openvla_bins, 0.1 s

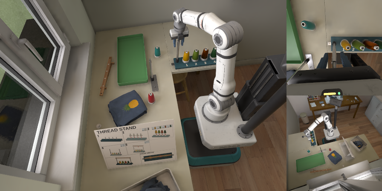R 238 -348 1246, 11 51 85, 98 -19 -1, 40. Base. Camera 1907, -11 -51 -85

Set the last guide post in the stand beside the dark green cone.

128 128 127 128 128 128 94 128 128 128
